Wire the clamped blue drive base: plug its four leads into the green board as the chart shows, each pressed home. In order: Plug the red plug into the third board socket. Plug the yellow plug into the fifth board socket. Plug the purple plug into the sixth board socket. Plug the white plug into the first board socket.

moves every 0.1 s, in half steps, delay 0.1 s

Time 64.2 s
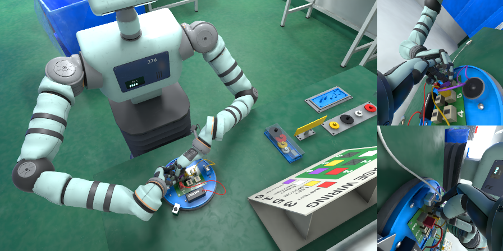C551 R479680339566569530457501590000t513533603i514547604m506538553e394626318 L482678339470591471565541564000t543428577i521461604m505464563e550669422

Rt501506498i501493498m500500501 Lt471543483
Rt501507498i501492497 Lt471544481
Rt501508497i501491496 Lt472544481
Rt502509497i502490496 Lt472544481i494507496
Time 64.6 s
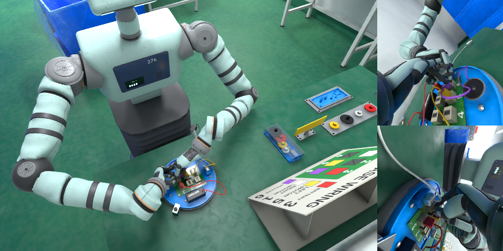C551 R478680339566569530457502590000t513534603i514545604m505538554e394625318 L481678339470591472565541564000t543428577i519466603m505464563e550669422

Rm500500499 Lt474543482i494506496
Lt475542481i493506496
R501498503t500509496i501490496 L502498501500500500500t474542481
Ri501490496 L502496501t473542481i496503498
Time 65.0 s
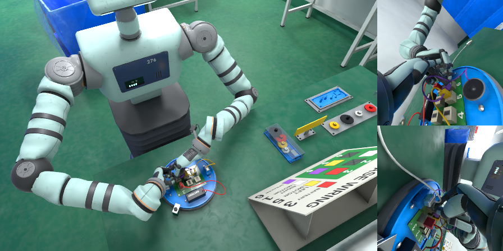C551 R478680338566569530457502590000t514535602i514543603m505538553e394625318 L481678339470591472565541564000t543428577i517468601m505464563e550669422

Lt471542482i499501500
Rt501510497 Lt471542482i497503499
Lt468543482i497500500
Lt469543484i495501499
